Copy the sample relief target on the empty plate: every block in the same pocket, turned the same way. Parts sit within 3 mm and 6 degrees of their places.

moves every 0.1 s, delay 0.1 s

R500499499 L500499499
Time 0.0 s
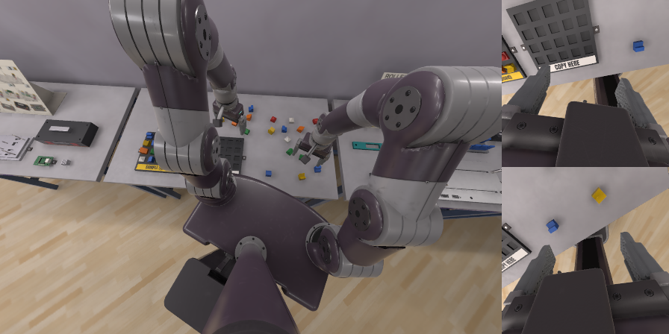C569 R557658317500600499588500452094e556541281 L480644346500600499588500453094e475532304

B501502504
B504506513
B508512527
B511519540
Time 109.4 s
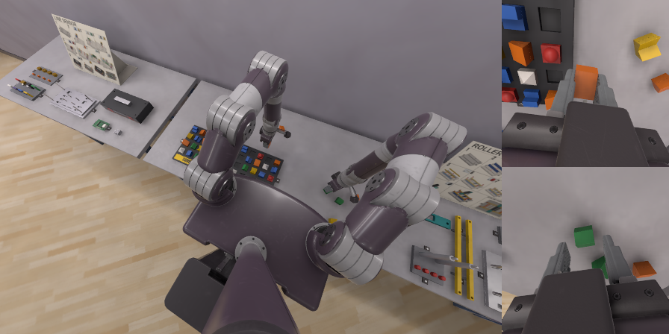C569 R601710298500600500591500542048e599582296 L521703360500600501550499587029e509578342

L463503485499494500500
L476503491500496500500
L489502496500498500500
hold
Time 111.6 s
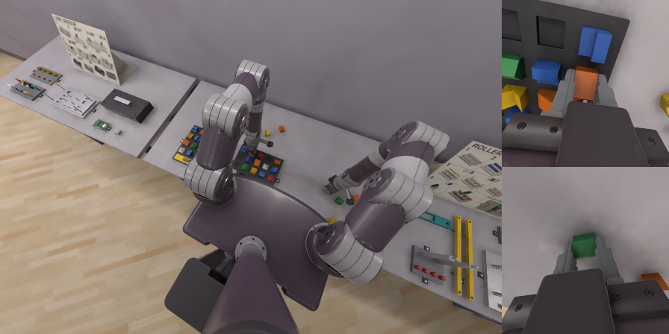C569 R601719297500600500590500543029e602591297 L501716352500600500541500591029e501589348

R499485499 L499500499500500500508
R500476499 L499499499
R499472500500501500500 L499497499
R492475504500504500500 L500494499
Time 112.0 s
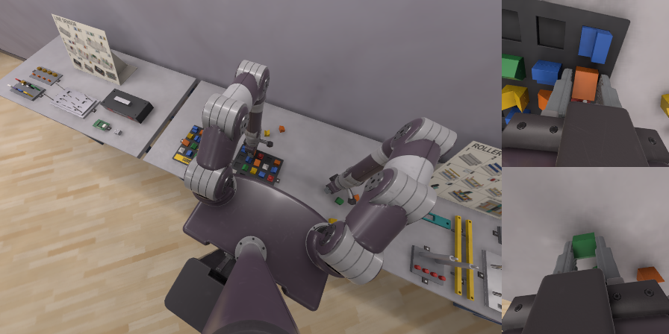C569 R601713297500600500590500543029e601586296 L501716352500600500541500591037e500589348

R483482509500508500500 L500490499
R469488516500511500500 L500482500
R458492523500513501500 L498476499
R452495526500514501500 L495480499500503500500
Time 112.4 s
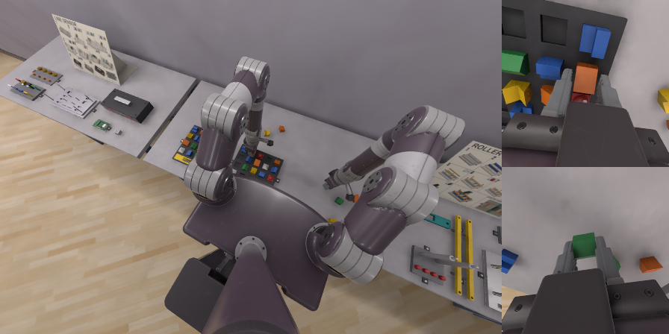C569 R594706301501600500594499533029e592578299 L501712352500600500541500591037e500585347

R451497527500515501500 L491490497500505500511
R452498527500515501500 L485496495500507500500
R452499527501514501500 L479497493500508500500
R453499527501514501500 L476498492500509501500
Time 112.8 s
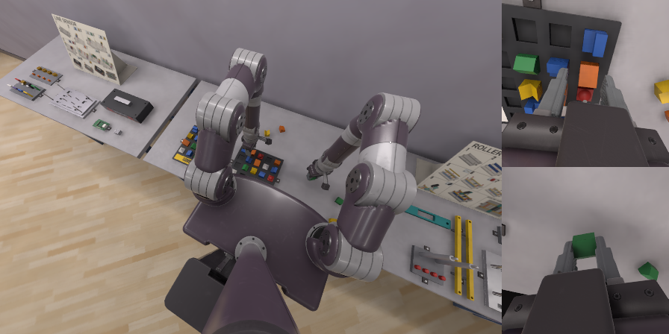C569 R575704313500600499599500513029e573577307 L498707351500600500547499588048e497580346

R452499528500515501500 L476499492500509501500
R452498530500515500500 L477499491500509501500
R452498530500514500500 L477499492500509500500
R453499528501514500500 L477499492500509500500
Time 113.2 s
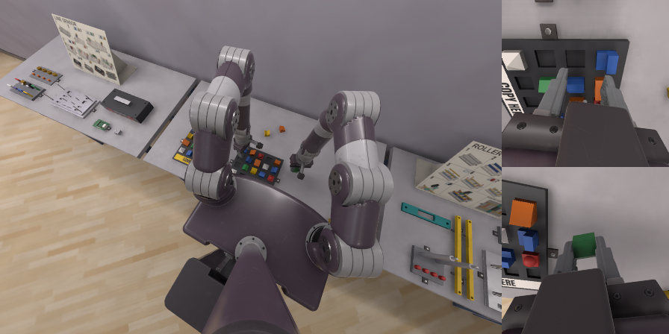C569 R555704324500600499600500491029e555578311 L488706348500600500558500581048e489579348

R452500527501515501500 L476500491500509501500
R453500526501515501500 L477500492500509501500
R457501524501514501500 L479499492500509501500
R468502518500512501500 L485499494500507501500
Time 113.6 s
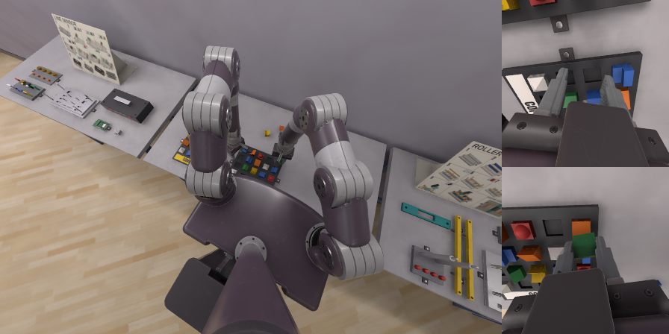C569 R536705336501600500596499470029e540582311 L479707345500600500569500573048e480580349

R480503511501509501500 L491499496500505501500
R492502504501505501500 L497499497500503500500
hold
hold
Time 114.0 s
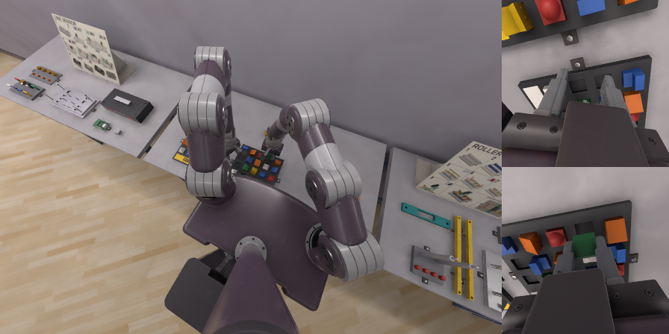C569 R526706341500600500591500458029e535586311 L474707344500600500574500567048e476580349

L500499499
R500499499
hold
hold
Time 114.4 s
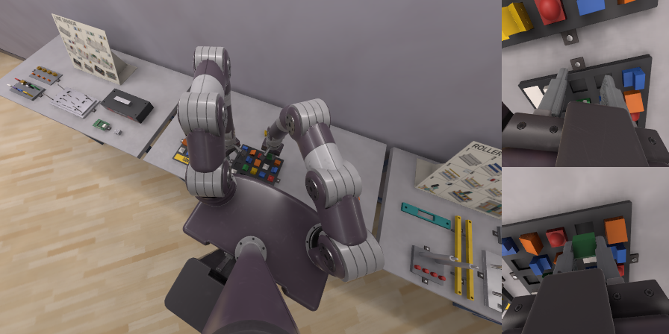C569 R526706342500600500591500458029e535586311 L474707344500600500575500567048e475580350

L501499498
hold
R501499498
L501499499
hold
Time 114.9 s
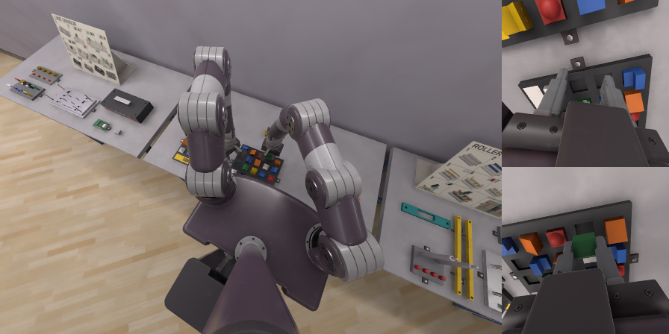C569 R526706342500600500591500458029e535586311 L474707344500600500574500567048e475580350

R500504499
R500512499
R500518498
R500520498
R500517499
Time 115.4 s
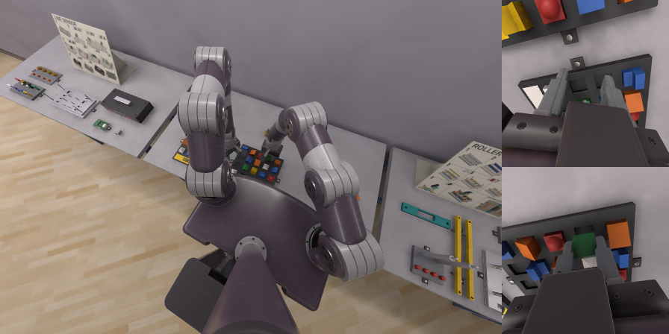C569 R526711341500600500591500458029e534590312 L474707344500600500574500567048e475580350

R500512499
R501508498
R501506499
R500504499
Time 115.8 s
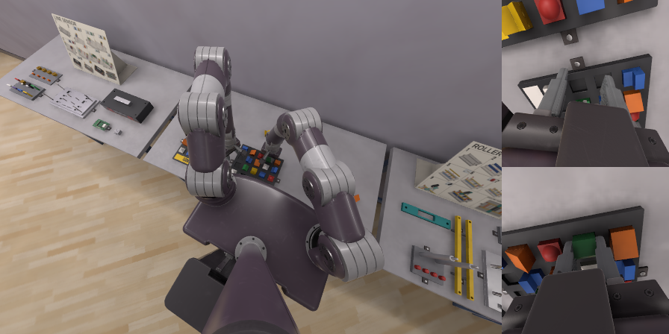C569 R526717341500600500591500458029e534596313 L474707344500600500574500567048e475580349

R500501499
hold
hold
R500499499
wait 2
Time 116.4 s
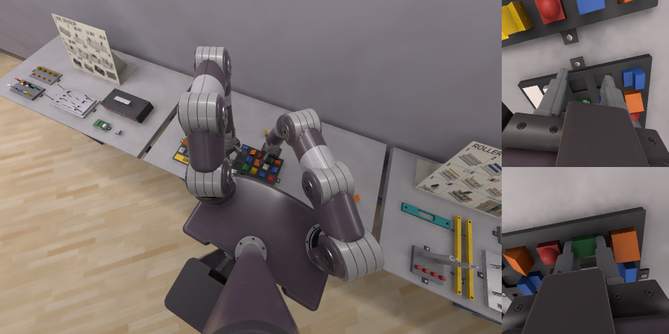C569 R526718342500600500591500458029e534597313 L474707344500600500574500567048e475580350

hold
R501499499500500500510
R501499499500500500508
hold
hold
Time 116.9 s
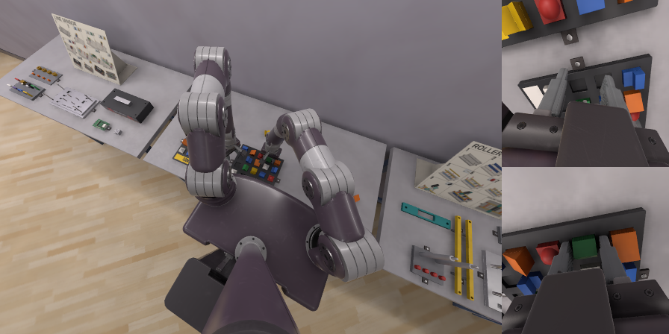C569 R526718342500600500591500458037e534597313 L474707344500600500574500567048e475580350

hold
R500499498
R500497498
R500494498
R500488499
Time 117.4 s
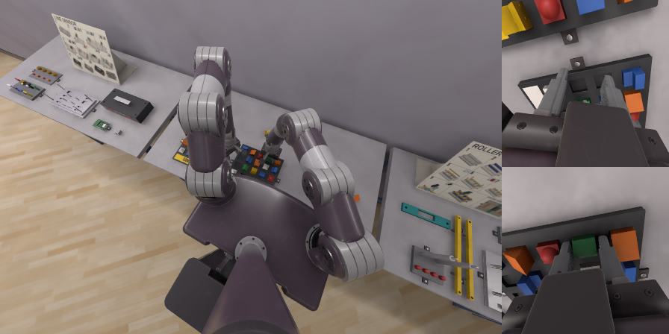C569 R526717341500600500591500458037e534596313 L474707344500600500574500567048e475580349

R500477499
R503472497500499500500
R510481493500496500500
R521492487500493500500 L503499497500502500500
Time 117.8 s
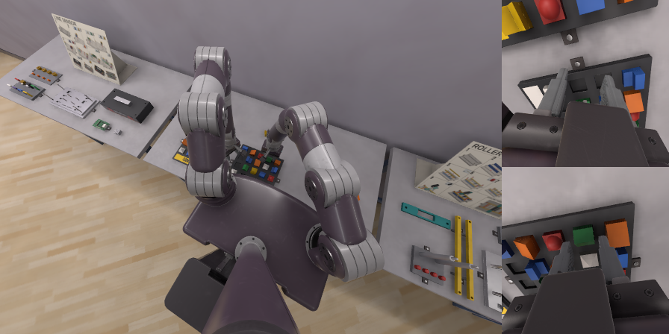C569 R527708341500600500591500459037e535589311 L474707344500600500574500567048e475580349

R534497479500491500500 L509499492500505501500
R544498473500490500511 L519499485500509501500
R548498469500490500500 L531499475500513500500
R548499469500490499500 L540499469500515500500
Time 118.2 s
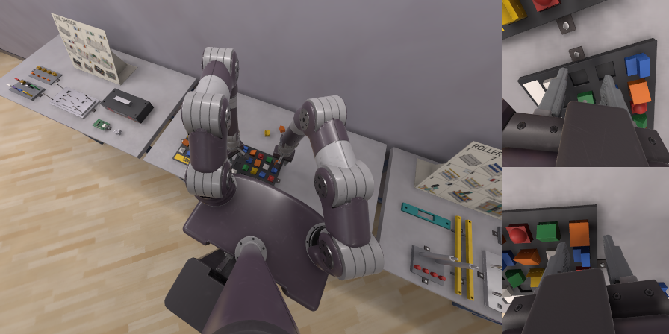C569 R542707332500600500596501472048e543583311 L480707340499600500580501559048e481580349

R548499470499490499500 L542499466500516500500
R547500470499489499500 L543499466500516499500
R547500470500489500500 L543499466500516498500
R548499470500489500500 L543499465500517499500
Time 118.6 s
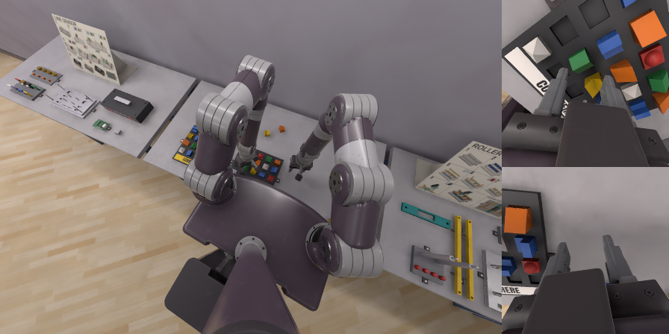C569 R561707319500600500599500487048e558580311 L497707326499600500592501539048e503581341

R548498472499490499500 L543499465500516499500
R548499472499490499500 L543500465499516499500
R547499472500490499500 L543500466499516499500
R547499471500489499500 L543499466499516499500
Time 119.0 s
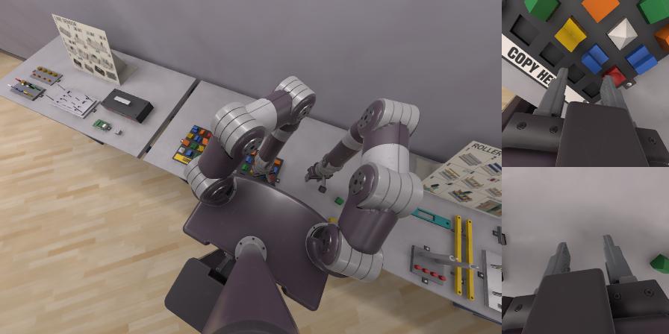C569 R580707307499600500600501502048e577580305 L514707313499600501599501517048e525581322

R547499471500489498500 L543499466499516498500
R547500471499490498500 L542499466499517499500
R547499471499490499500 L542499467499516499500
R547499471500490499500 L542499467498516499500
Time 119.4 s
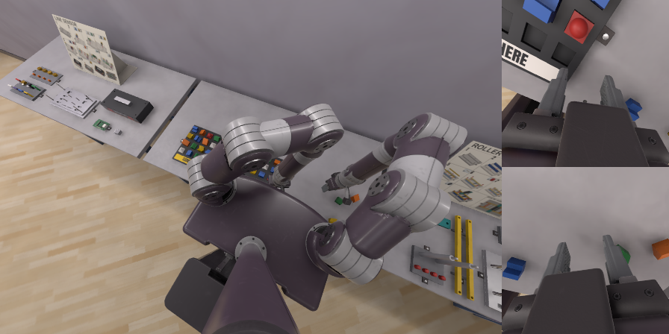C569 R600707295499600500599501517048e595580294 L532707299499600501600501493048e536580301

R546499471500489499500 L543500467499516499500
R546499472499489499500 L542500467499516499500
R545499472499490499500 L540501468499516500500
R541498476500491499500 L536503472500516500500
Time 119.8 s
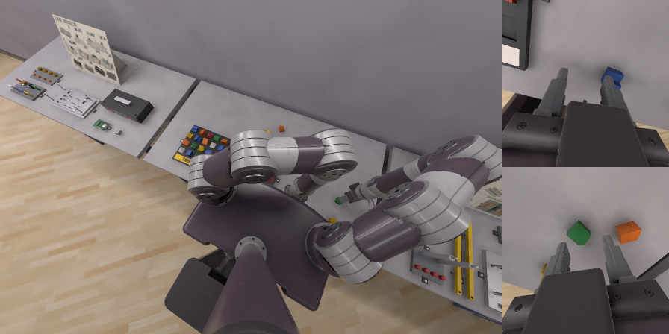C569 R618707283499600500595501532048e611580281 L549707286499600500596501471048e541580286

R530498484500492499500 L526505480500513499500
R519498491500494500500 L514505488499509499500
L505503495
R502498500
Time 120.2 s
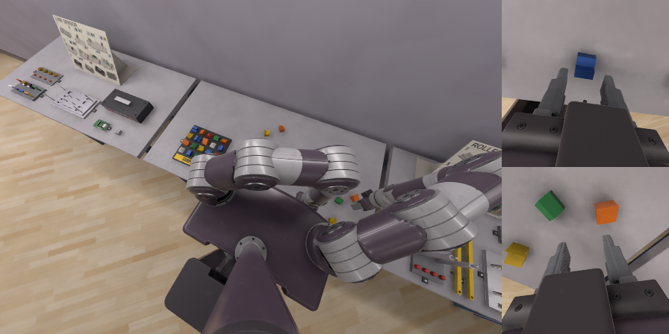C569 R628707277499600500591501541048e618580272 L558709279499600500590501456048e542584279

R499499500500500499500 L499499500
Re506500502
Re506500503
Re506499503
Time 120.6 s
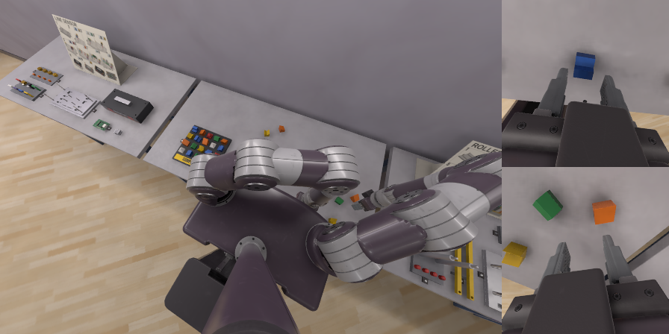C569 R630707277500600500591500542048e619580271 L559709278499600500589500455048e543584278

hold
hold
hold
hold
hold
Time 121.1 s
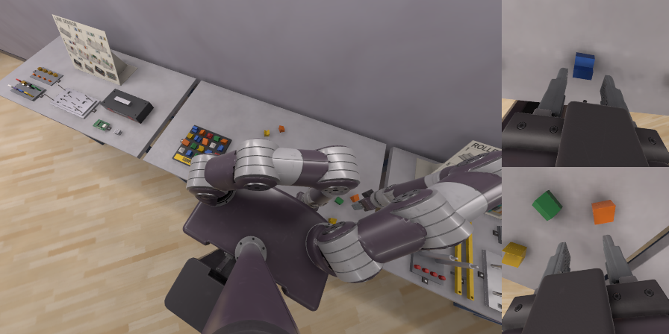C569 R630707277500600500591500542048e620580272 L559709278500600500589500455048e543584278

R498498499 L498499500
R498498500
R498499500
hold
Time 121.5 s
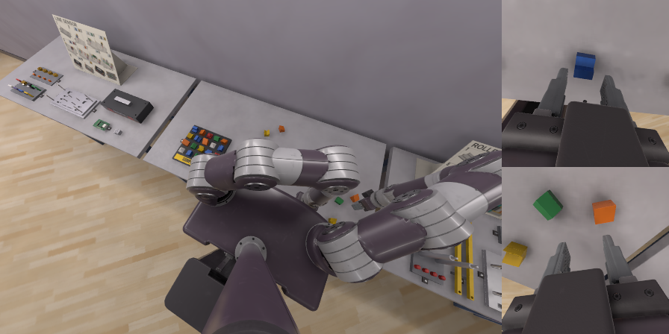C569 R629707277500600500591500542048e619580272 L559709278500600500589500455048e543584278

hold
L499507502
L499514504
L499518504501499500500
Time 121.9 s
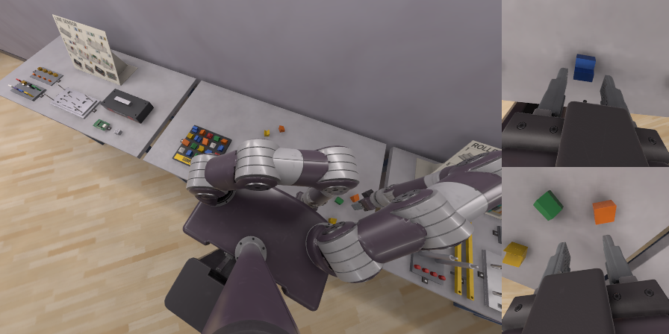C569 R629707277500600500591500542048e619580272 L559711279499600500589500455048e543585279

L499517502
L498513500
L498508500500500499469
L499504500
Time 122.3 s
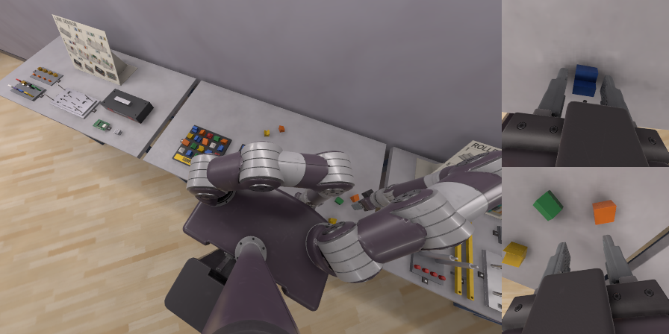C569 R629707277500600500591500542048e619580272 L559718280499600500590501456048e545592279

hold
hold
hold
hold
R499499502 L499489499
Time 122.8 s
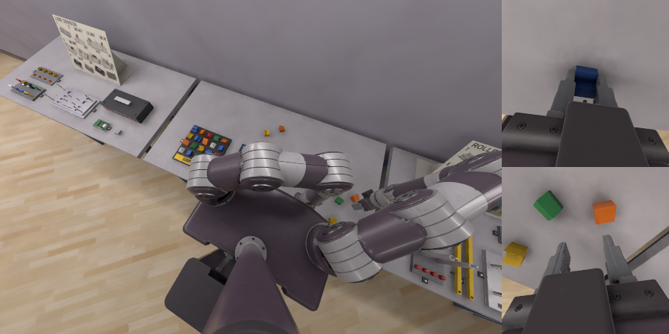C569 R629707277500600500591500542048e619580272 L559719280500600500590500456029e545593279

R500499504 L498477500500499500500
R502498508 L494471502500495500500
R503498511 L487472506500490500500
R504499513 L478477511500485500500
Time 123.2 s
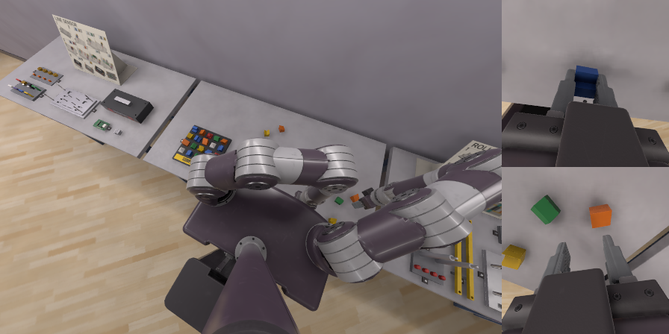C569 R630707280500600500591500542048e619580273 L557710281500600500592500460029e543586280

R504500513 L471484515500482501500
R505501513 L468491517500481501500
R504502512 L467495517500481501500
R502505508 L466498517500480500500
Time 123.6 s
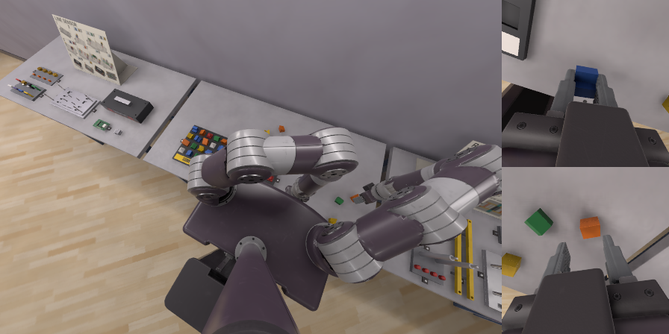C569 R633708285500600500591500542048e618582276 L546704287500600500599500485029e539577285

R501506505 L466499517500480500500
L466500517501481500500
L466500517501481500500
L466500518501480500500
